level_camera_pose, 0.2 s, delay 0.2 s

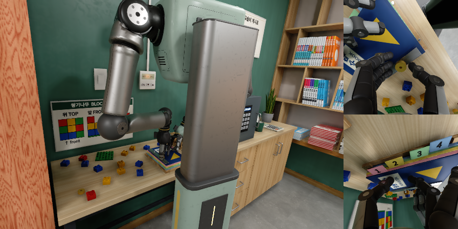R 34 475 998, -46 85 -25, 39 -6 -92, 31, tips 0 -25 145, 23 103 129, 0 24 147, -23 103 129. L -16 468 877, 1 100 4, -16 4 -99, 35, tips 0 26 145, 23 -25 146, 0 -26 147, -23 -26 146. Base. Camera 534, 2 26 97, 100 -7 0
R509619500454585475539494408031t500500500i500500500m500500500r500500500 L496617469501600504484504401035t500500500i500500500m500500500r500500500 B500500500

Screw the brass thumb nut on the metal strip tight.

R509620499455586474539493408033t500498500 L496617471497600503572504430035t500501499r500500501
